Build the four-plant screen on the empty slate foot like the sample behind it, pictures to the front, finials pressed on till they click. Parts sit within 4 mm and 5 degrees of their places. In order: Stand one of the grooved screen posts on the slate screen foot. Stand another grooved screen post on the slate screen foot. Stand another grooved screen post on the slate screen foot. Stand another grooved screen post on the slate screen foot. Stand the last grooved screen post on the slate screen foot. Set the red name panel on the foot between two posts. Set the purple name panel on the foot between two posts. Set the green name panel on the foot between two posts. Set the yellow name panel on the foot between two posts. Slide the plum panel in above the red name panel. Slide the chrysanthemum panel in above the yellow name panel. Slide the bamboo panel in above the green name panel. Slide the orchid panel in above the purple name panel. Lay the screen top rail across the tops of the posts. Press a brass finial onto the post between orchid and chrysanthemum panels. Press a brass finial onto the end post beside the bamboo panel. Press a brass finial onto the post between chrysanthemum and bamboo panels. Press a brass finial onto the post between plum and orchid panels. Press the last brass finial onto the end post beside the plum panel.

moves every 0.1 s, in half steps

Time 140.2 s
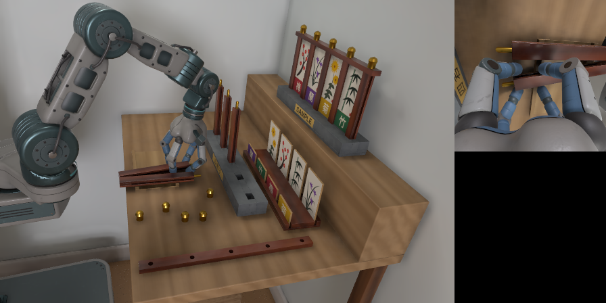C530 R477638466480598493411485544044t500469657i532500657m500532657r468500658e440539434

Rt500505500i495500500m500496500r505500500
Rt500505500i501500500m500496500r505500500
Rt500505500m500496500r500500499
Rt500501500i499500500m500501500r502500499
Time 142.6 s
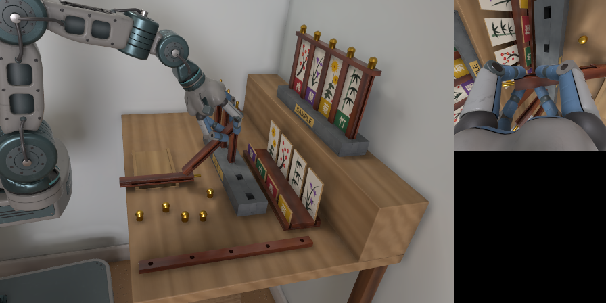C530 R511598452559578520430537561032t500475656i526500657m500526656r473500657e410529409

R558464473518506464500m498473485
R554466476518504464500t500517491m498473485
R548468480521504463500m498473485
R539476482520504465500m498473486
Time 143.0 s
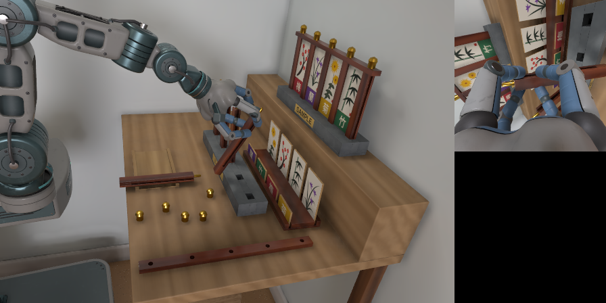C530 R523591447577557527443545569032t500475656i526500657m500526656r473500657e408529407

R527488488517504471500m498473486
R517500492512502479500m498473486e507508494
R505508498507500488500m498473486
R501508498503500493500m498473485
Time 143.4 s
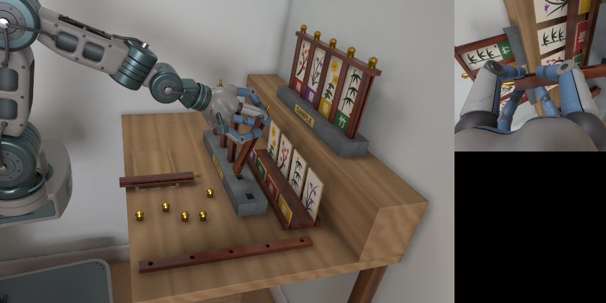C530 R527589445586541530452547574032t500475656i526500657m500526656r473500657e410530406

Rm497473485
R500502500m497473485
Rm497473485
Rm497473485
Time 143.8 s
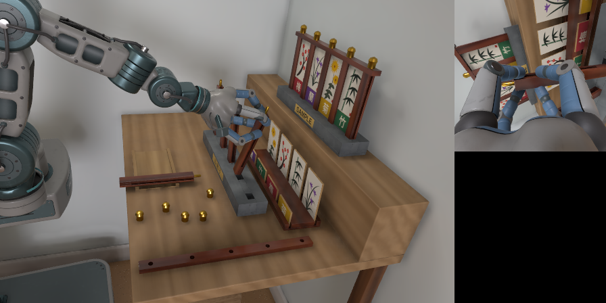C530 R527590445587540530452548574032t500475656i526500657m500526656r473500657e410530406

Rm497473485
Rm497473485
Rt499517492m497473485
R501500503m497473485
Rm497473485
Rm497473485
Rm497473485
Rm496473485
R500500500502500501500t499517492m496473485
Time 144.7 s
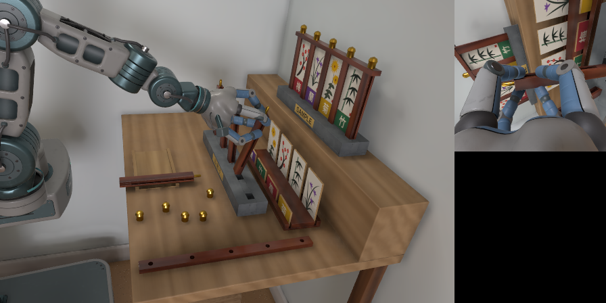C530 R528590445587540530452548574032t500475656i526500657m500526656r473500657e410530406

R503508497t499517492m496473485
R508516492504498502500t499517492m496473485
R510516491t499517492m496473485
R510510491t499517492m496473485
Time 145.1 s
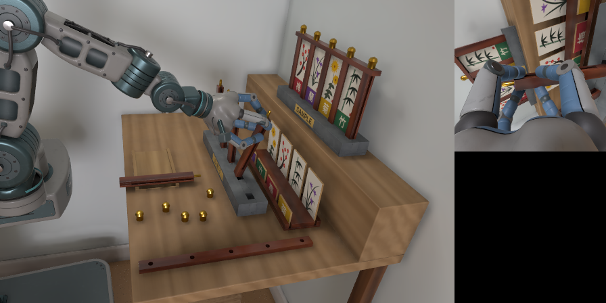C530 R529592444586540531451546574032t500475656i526500657m500526656r473500657e412531406

R510504493t499517492m496473485
R510502493t499517492m496473485
R498502499496500494500t499517492m496473485
R484500511491500485500t499517492m496473485
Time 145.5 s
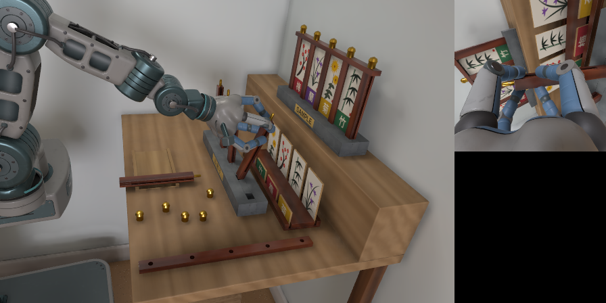C530 R530593443586539531452547574032t500475656i526500656m500526656r473500657e414531406

R473500517489500480500t499517492m496473485r530500484
R468502519487500479500t499517492m496473485
R465506520487500479500t499517492m496473485r529500484
R465508520487500479500t499517492m496473485
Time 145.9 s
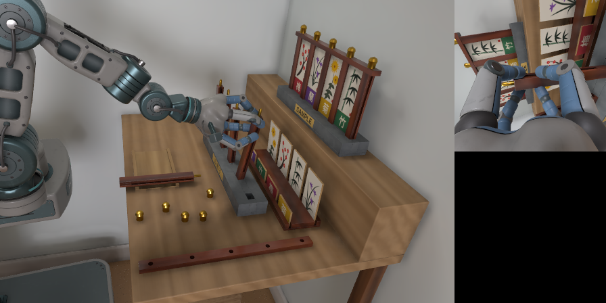C530 R524593447591529529460559570032t500475656i526500656m500526656r474500657e411531408

R470510518488500482500m496473485
R478512514492500488500m496473485
R488518508496500494500m496473485
R494522504i475499487m496473485
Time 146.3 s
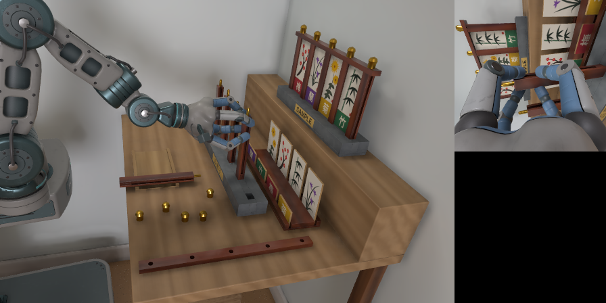C530 R519596449594522527466567566032t500475656i526500656m500526656r473500657e412531411

R499524502m496473485
R499522502m496473485
R499514502t499517493m496473485
Rt499517493m495473485
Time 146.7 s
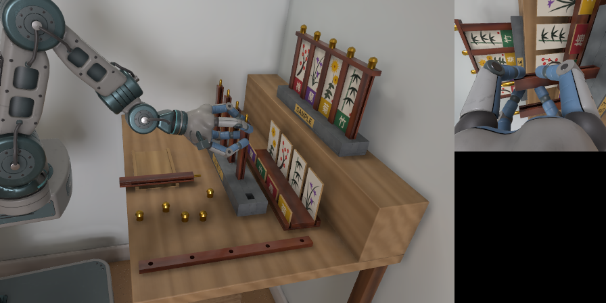C530 R519600450594521527466567566032t500475656i526500656m500526656r473500657e415532413

Rt499517492m495473485
Rt499517492i475499487m495473485
Rt499517492i475499487m495473485
Rt500509496i487500494m497486493r515500493
Rt500500501i499500500m500501500r501500500
Rt500498500i502500500m500502500r498500500
Rt500496500i504500500m500504500r496500500
Rt500493500i506500500m500506500r495500500
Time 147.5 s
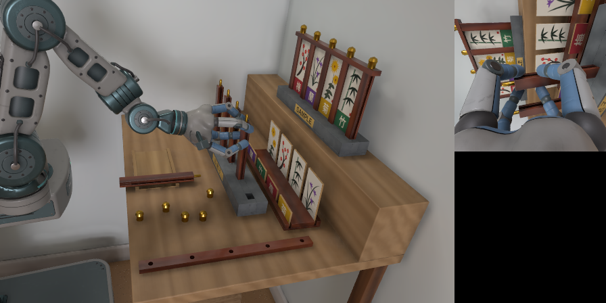C530 R519600450594522527466567566039t500471657i530500657m500529657r470500657e415532413

Rt500492500i507500500m500507500r494500499
Rt500495500m500504501r496500500
R501500498i502500500r498500500
R496500498
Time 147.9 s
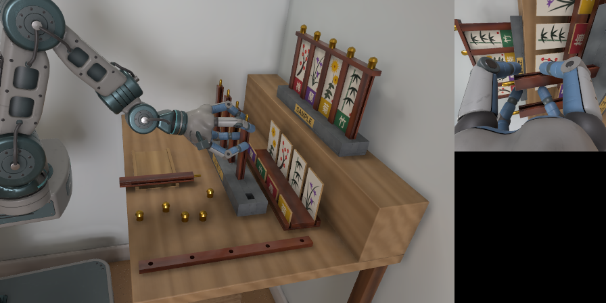C530 R519600450594522527466567566050t500465657i535500657m500535657r465500657e415532413

R486498496
R475496493498500504500
R465496491497500507500e452494475
R464498493495500515500
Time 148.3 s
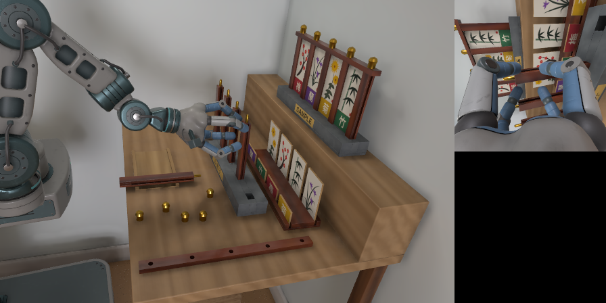C530 R513599448593526526463566565050t500465657i535500657m500534658r465500657e410531410

R466502494493500525500
R471508500490498533500
R472514503488500536500
R472518505489500539500
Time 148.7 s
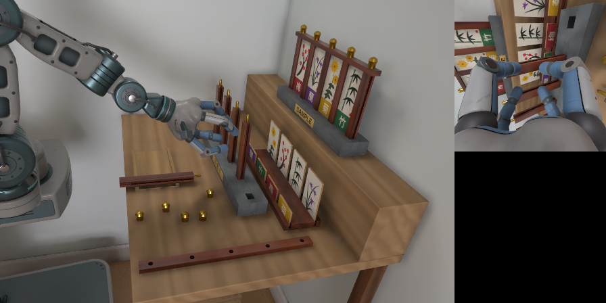C530 R506602448584548524448560561050t500465657i535500657m500534658r465500657e401529405

R473520508489500539500
R473522508489500539500
R473524506488500538500
R475524507488500538500
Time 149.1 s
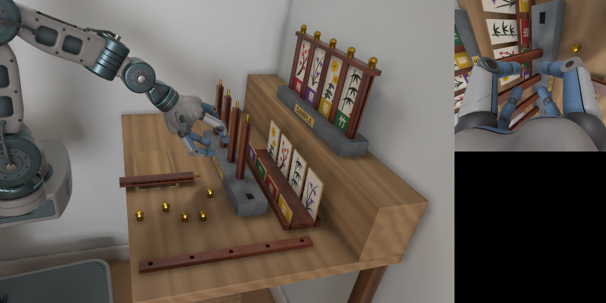C530 R500607449568571519433548556050t500465657i535500657m500534658r465500657e400529404

R476524505489500539500
R475524507490500537500
R473524506490500537500
R473522508488500538500
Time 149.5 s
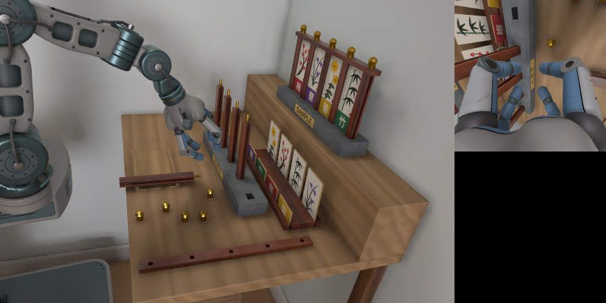C530 R494613450546588514422532554050t500465657i535500657m500534658r465500657e405529407

R474522508488498538500
R474522508488500538500
R473522506489500539500
R473524506489500539500
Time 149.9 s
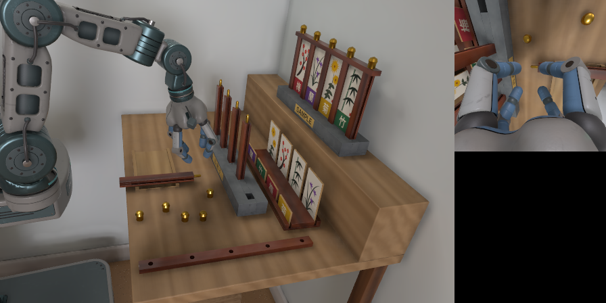C530 R489617452523597507416516551050t500465657i535500657m500534658r465500657e414530413

R473526506490500537500
R475526507488500536500
R480526506488500538500
R485528504489500535500
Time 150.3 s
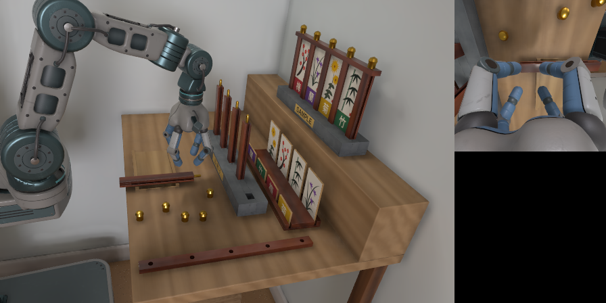C530 R482623453493600498414495551050t500465657i535500657m500534658r465500657e426533420

R490532502492500529500
R493530501495500522500
R499526502497500512500
R499516502
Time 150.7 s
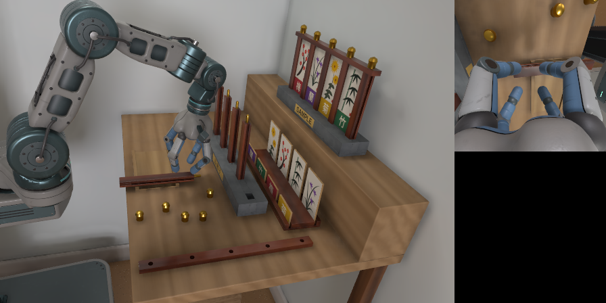C530 R481629453480598495415485551050t500465657i535500657m500534658r465500657e436537424

hold
R500502500500500500500
hold
hold
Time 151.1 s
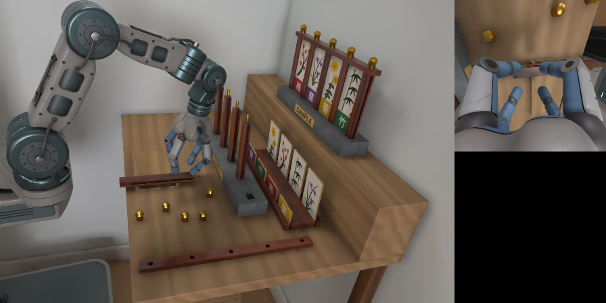C530 R481629453480598495415485551050t500465657i535500657m500534658r465500657e436537425

R500514500
R501530498500498500500
R501538498
R501536498
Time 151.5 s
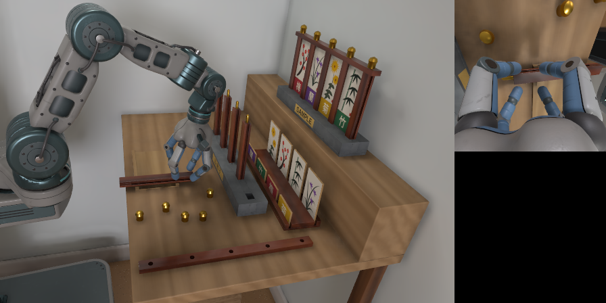C530 R481635453480598494415485550050t500465657i535500657m500534658r465500657e438538426

R500528500
R500518500
R500508500
hold
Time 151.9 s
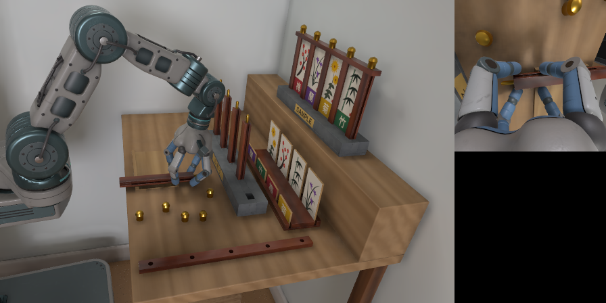C530 R481638453480598494415485550050t500465657i535500657m500534658r465500657e439539426

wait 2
Rt500504500i496500500m500495500r504500500
hold
Rm500495500r504500500
Rt500504500i496500500m500495500r504500500
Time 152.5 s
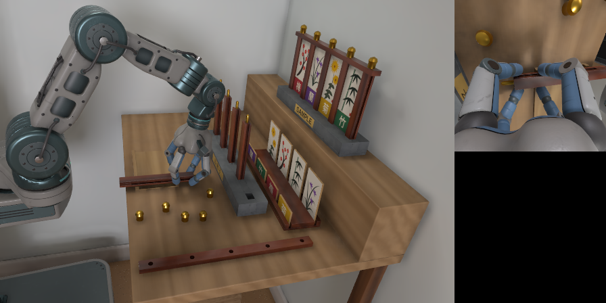C530 R481638453480598494415485551042t500469657i531500657m500530658r469500657e439539426

Ri496500500m500495500r504500500
Rt500504500m500495499r504500500
Rt500499500i501500500m500500499r505500500
Rt500506497i490500496m500488495r510500496
Rt500513494i479500490m500477489r520500490
Rt500520491i470500485m500470484r528500485
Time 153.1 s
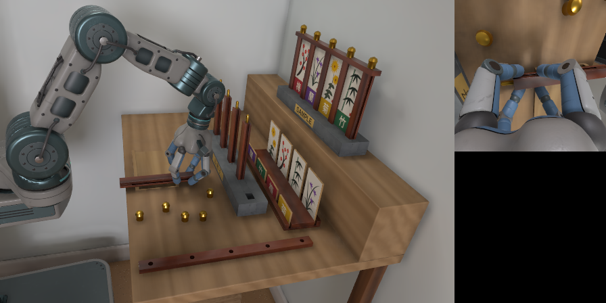C530 R481638453480598494415485551034t500472656i528500656m500525657r474500657e439539426

R500494500t500518492m500472485r526500486
R500486500501500498500
R503472497503502493500i473500486
R508456492506502487500
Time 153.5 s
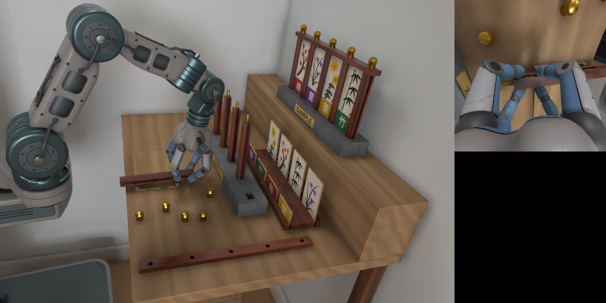C530 R482636453482598495415487551032t500473656i527500656m500525657r475500656e437538425

R516446488507502479500
R529444480508504471500
R539446471511504465500
R548448465514504463500
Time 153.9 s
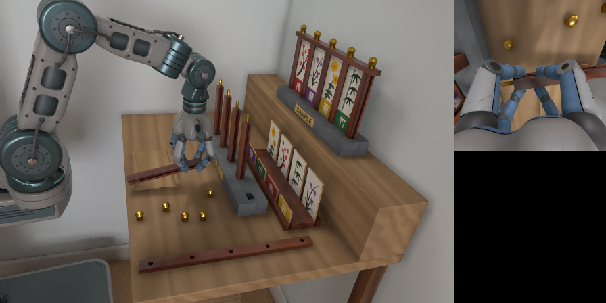C530 R488624449502600502415501552032t500473656i527500656m500525657r475500656e426533418

R552450462514504463500
R556452463514506463500
R556454463512506464500
R556454463512504462500
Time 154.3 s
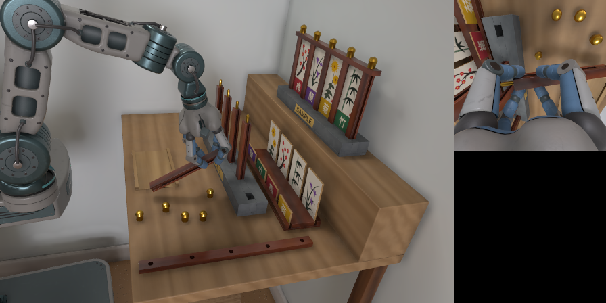C530 R500614441529595511419518556032t500473656i527500656m500525657r475500656e417531410

R555452465514504463500
R555452465516504463500
R557452464516504463500
R558452467514504463500
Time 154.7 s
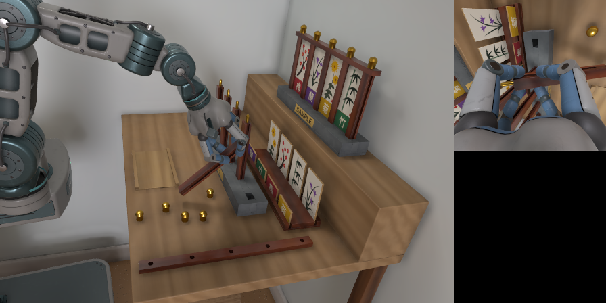C530 R512604434553582519428532561032t500473656i527500656m500525657r475500656e410530405

R558450469514504463500
R558450469516504463500
R556452468517504462500e499508478
R554456471517504462500
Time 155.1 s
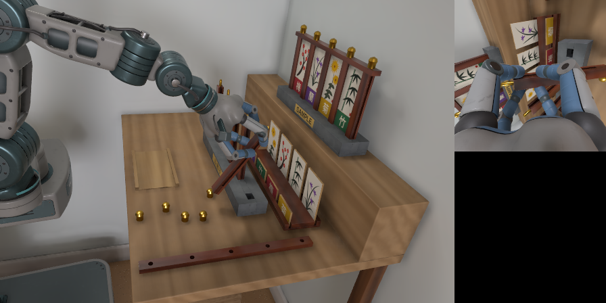C530 R525593427574563525440543567032t500473656i527500656m500525657r475500656e409531401

R543468477515502465500
R534484487513502471500i473499486m501473486r526499486
R521498492512502479500i473499486m501473486r526499486
R509504495506500485500i473499486m501473486r526499486
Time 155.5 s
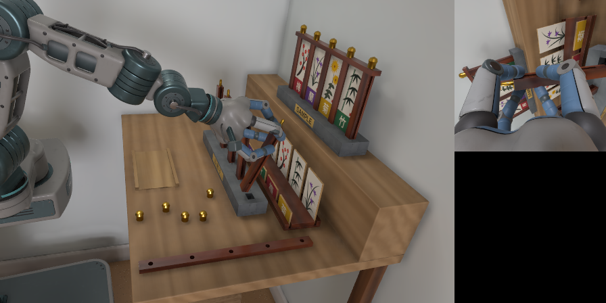C530 R533588424585543529451548573032t500473656i527500656m500525657r475500656e411532399

R502508496503500493500i473499486m501473486r526499486
Ri473499486m502473486r526499486
Ri473499486m502473486r526499486
Ri473499486m502473486r526499486
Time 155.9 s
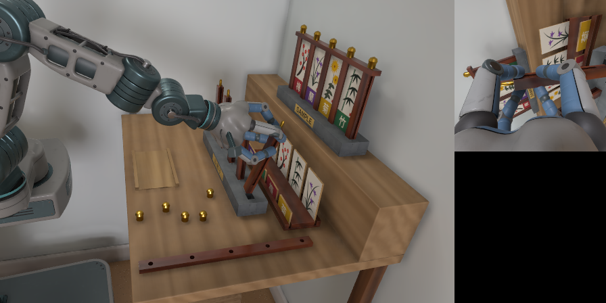C530 R533589423587540530453549573032t500473656i527500656m500525657r475500656e412533398

Ri473499486m502473486r526499486
R502502501i473499486m502473486r526499486
R504514500502498501500i473499486m502473486r526499486
R507524499503496503500i473499486m502473486r526499486
R509522495i473499486m502473486r526499486
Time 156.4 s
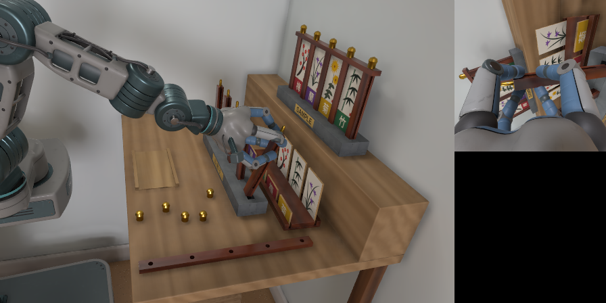C530 R534592423586541531451547573032t500473656i527500656m500525657r475500656e414534398

R511510496i473499486m502473486r526499486
R511504494i473499486m502473486r526499486
R510502493i473499486m502473486r526499486
R498502499497500492500i473499486m502473486r526499486
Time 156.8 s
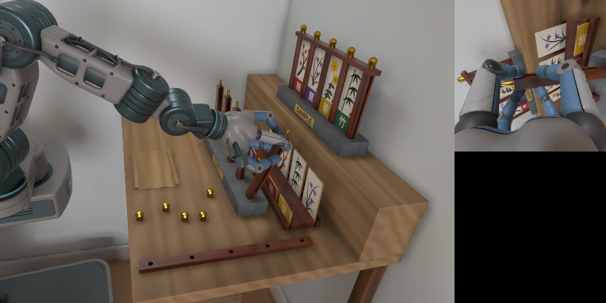C530 R536593422586541532451547573033t500473656i527500656m500525657r475500656e417535397

R485500509491500485500i473499486m502473486r526499486
R474500515489502480500i473499486m502473486r526499486
R469502517487502479500i473499486m502473485r526499486
R465506520487500479500i473499486m502473485r526499486
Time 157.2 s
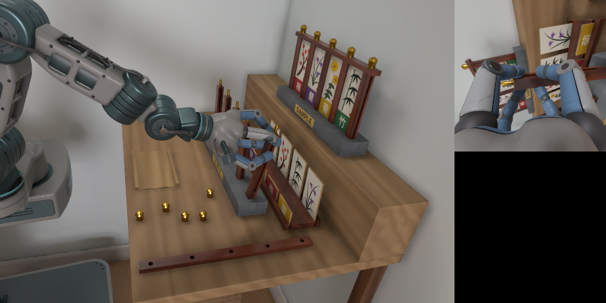C530 R531593425591531528458559569033t500473656i527500656m500525657r475500656e413534399

R465508520487500479500i473499486m502473485r526499486
R471510516488500482500i473499486m502473485r526499486
R478512514490500487500i473499486m503473485r526499486
R488518508i473499486m503473485r526499486
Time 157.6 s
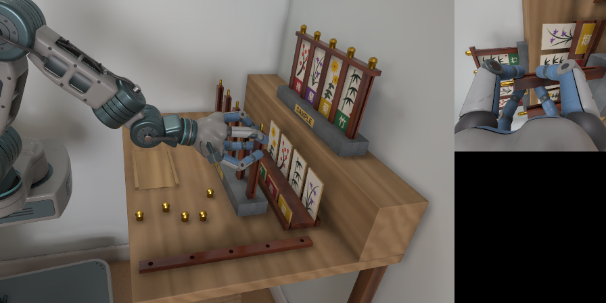C530 R525596429594522526466568565032t500473656i527500656m500525657r475500656e411533401

R494522504i473499486m503473485r526499486
R497524501i473499486m503473486r526499486
R499522502i473499486m503473486r526499486
R500514500i473499486m503473485r526498486
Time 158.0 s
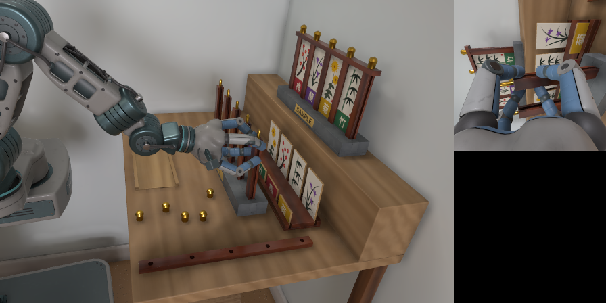C530 R525600429594522526466568565032t500473656i527500656m500525657r475500656e414534402

R500504500500498500500i473498486m503473485r526498486
Ri473498486m503473486r526498486
Ri473498486m503473486r526498486
Ri473498486m503473486r526498486
Rt500508497i486499494m502486494r514499494
Rt500499500i499500500m500500499r501500500
Rt500498500i502500500m500502500r498500500
